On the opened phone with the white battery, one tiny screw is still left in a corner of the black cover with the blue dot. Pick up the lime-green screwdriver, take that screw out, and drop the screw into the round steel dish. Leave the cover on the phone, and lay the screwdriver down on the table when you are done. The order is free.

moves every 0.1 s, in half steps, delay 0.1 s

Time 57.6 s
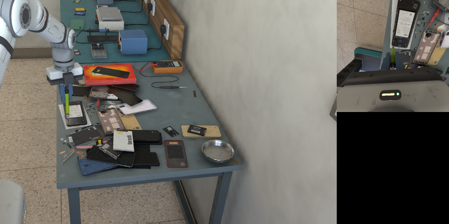C533 R427686539500600500579500562013e416582459

R502504499501378502500
R502504499501378502500
R500504500500378503500
R501504502500378503500
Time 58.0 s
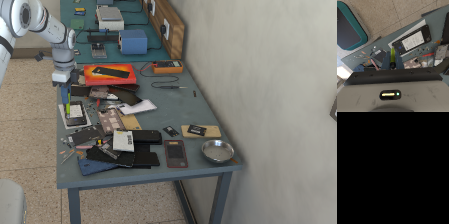C533 R427686538500600500501500600013e416582459

R501504502501378502500
R500504500501378502500
R500504500501376502500
R500504500500376503500
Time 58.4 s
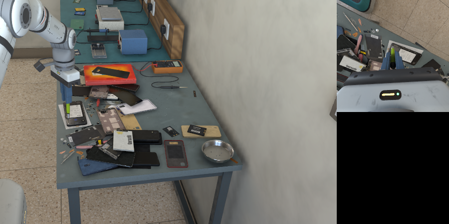C533 R427686539500600500422500563013e416582459

R501504502500378503500
R501504502501378502500
R500504500501378502500
R500504500501378502500
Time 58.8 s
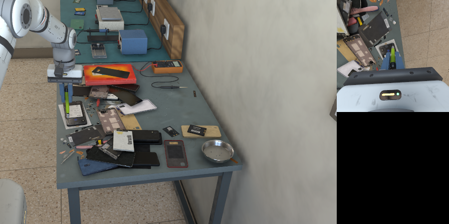C533 R427686539500600500402499478013e417582459

R500504500500378500500
R501504502500378500500
R501504502501378502500
R501504502501378502500
